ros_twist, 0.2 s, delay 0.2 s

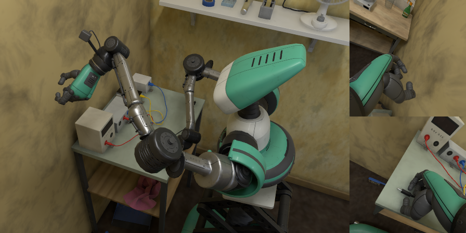R 355 39 795, -2 17 -99, 100 -2 -3, 11, tips 17 29 106, 18 65 107, 6 44 74, -10 40 66, -22 40 59. L 625 260 1294, 88 7 -46, 27 -88 39, 14, tips 17 -27 107, 17 -67 108, 6 -44 74, -10 -40 66, -22 -39 60. Base. Camera 69 861 1901, 21 -70 -68, -94 -34 6

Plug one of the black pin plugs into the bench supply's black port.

right_twist: {linear: {x: 0.000, y: 0.000, z: 0.000}, angular: {x: 0.00, y: 0.00, z: 0.00}}
right_gripper: {position: 0.003}
right_thumb: {thumb_x: 0.000, thumb_y: 0.000, thumb_z: 0.000}
right_index: {index_x: 0.000, index_y: -0.010, index_z: -0.004}
right_middle: {middle_x: 0.000, middle_y: 0.000, middle_z: 0.000}
right_ring: {ring_x: 0.000, ring_y: 0.000, ring_z: 0.000}
right_little: {little_x: 0.000, little_y: 0.000, little_z: 0.000}
left_twist: {linear: {x: 0.000, y: 0.000, z: 0.000}, angular: {x: 0.00, y: 0.00, z: 0.00}}
left_gripper: {position: 0.014}
left_thumb: {thumb_x: 0.000, thumb_y: 0.000, thumb_z: 0.000}
left_index: {index_x: 0.000, index_y: 0.000, index_z: 0.000}
left_middle: {middle_x: 0.000, middle_y: 0.000, middle_z: 0.000}
left_ring: {ring_x: 0.000, ring_y: 0.000, ring_z: 0.000}
left_little: {little_x: 0.000, little_y: 0.000, little_z: 0.000}
cmd_vel: {linear: {x: 0.000, y: 0.000}, angular: {z: 0.00}}
